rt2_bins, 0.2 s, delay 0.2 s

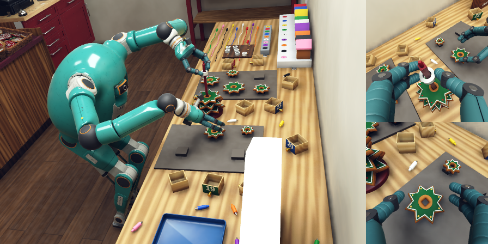R 659 -281 73, 56 48 -68, 71 -69 11, 76, tips 0 -48 145, 12 45 146, -12 46 147. L 600 -100 213, 71 -32 -63, -56 -80 -22, 22, tips 0 21 146, 12 -18 146, -12 -18 147. Base. Camera 920 -1399 866, -27 79 -56, 96 23 -14

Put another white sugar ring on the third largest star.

0 128 128 128 128 128 128 95 128 128 128 128 128 128 128 128 128 128 128 103 128 128 128 216 128 128 128 128 128 128 128 128 128 128 128 128
